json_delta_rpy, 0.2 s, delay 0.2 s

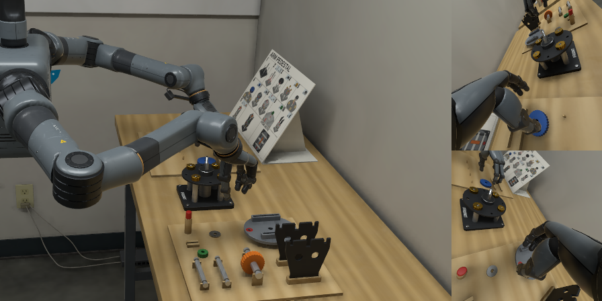R 566 -235 994, 0 1 -100, 76 64 1, 40, tips 16 18 123, 26 75 125, 6 75 125, -13 40 67. L 584 173 939, 1 0 -100, -56 83 -1, 71, tips 17 -3 124, 28 -90 125, 6 -90 124, -13 -41 66. Base. Camera 171 -1664 1723, 23 89 -39, 97 -22 6

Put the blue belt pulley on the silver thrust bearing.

{"left": {"position": {"x": 1.9, "y": 6.5, "z": -12.8}, "rotation": {"roll": -0.3, "pitch": -0.2, "yaw": -2.0}}}
